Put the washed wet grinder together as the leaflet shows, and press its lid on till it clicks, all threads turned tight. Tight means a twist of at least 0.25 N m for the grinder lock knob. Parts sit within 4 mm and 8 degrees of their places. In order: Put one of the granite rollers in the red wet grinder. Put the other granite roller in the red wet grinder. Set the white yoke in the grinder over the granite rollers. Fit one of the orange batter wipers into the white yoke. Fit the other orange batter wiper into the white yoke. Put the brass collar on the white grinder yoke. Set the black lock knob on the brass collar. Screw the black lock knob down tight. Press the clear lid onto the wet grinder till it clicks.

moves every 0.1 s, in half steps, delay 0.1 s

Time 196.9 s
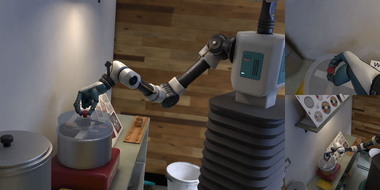C515 R454599537496577436401506513020t516527624i524561625m506563625r490543556l478542550e540595608

hold
R503502500
R503510500
R503514500t501516495m500494498
R500516500i498493498m500496499
R500518500
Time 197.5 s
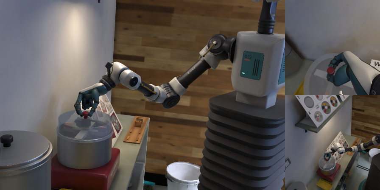C515 R454600537496577436401506513020t516526624i524560625m506562624r490543556l478542551e541596609

R500520500
R498520499502502497500
R498520499
R498520499m500498500
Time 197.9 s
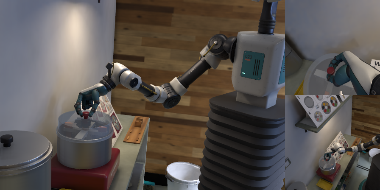C515 R454600537495576436401505514020t516525624i523560625m506561624r490543556l478542551e541596609

hold
hold
R498522499
R498524499
R498526499t500516497i499493498m499495499
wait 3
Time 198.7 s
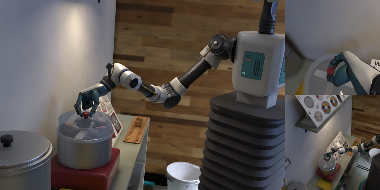C515 R454600537495576435401505513020t516524624i524559625m506560623r490543556l478542551e541596609

hold
R501518498
R501508498
R501500498
R501492498
R501488498
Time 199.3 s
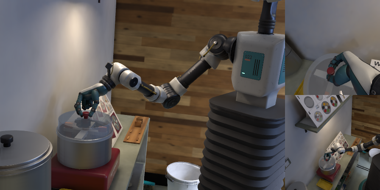C515 R454600537496577436401506514020t515525625i524559625m506561624r490543556l478542551e540595609

R501486498
hold
Rt503517496
hold
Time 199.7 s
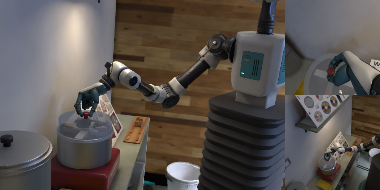C515 R454600537497577437401507514020t514525625i524559625m506561625r490543556l478542551e540595608

R500488500
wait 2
Rt502509498i499497499m500497499
Rt501500500i500499500m500499500
Rt500498500i500502500m500502500
Rt500496500i500504500m500504500
Rt501492499i500514500m500512500r500499502l500499501
Rt501492499i500514500m500512500r500497504l501497503
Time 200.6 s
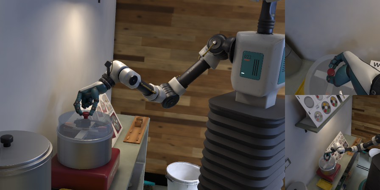C515 R454598537496577436401506514032t514519625i523565625m506567625r490543556l478542551e540595608

Rt501498500r500499505l500498504
Rt500502500m501503500r500499503l501498504
R505486509r500500502l501500505
R506462525r500500502
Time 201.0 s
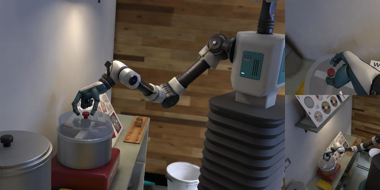C515 R454598538496577436401507514043t515517624i523575625m506575625r490541561l479539556e540595609

R504438539r500500502
R504418547r500500502l500500502
R505408548r500500502
R507400546r500500502
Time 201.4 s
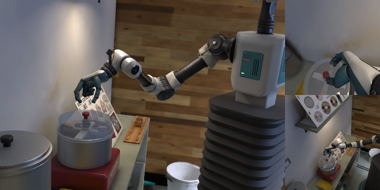C515 R454583547496577436401506514042t515518624i523575625m507575625r490541564l479539559e533585622

R506412538
R504434527r500499501
R503462515r500499501
R503482505
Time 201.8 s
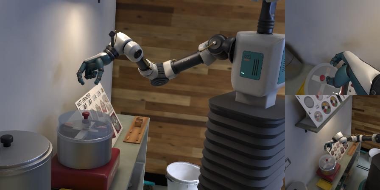C515 R455570553496577436401506514042t515518624i523575625m507575625r490540566l479539560e528573632

hold
hold
hold
hold
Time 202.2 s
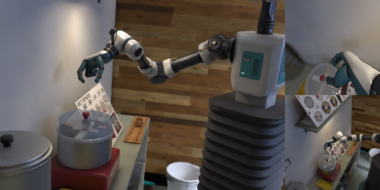C515 R455569553496577436401507514042t515518624i523575625m507575625r490540566l479539560e528573633

hold
hold
hold
hold
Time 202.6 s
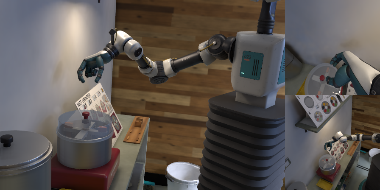C515 R455569553496577436401507514042t515518624i523575625m507575625r490540566l479539560e528573633

hold
hold
hold
hold
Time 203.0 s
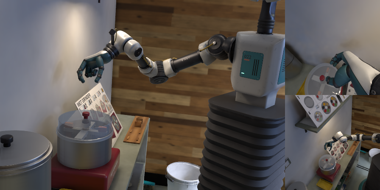C515 R455569553496577436401507514042t515518624i523575625m507575625r490540566l479539560e528573633

done
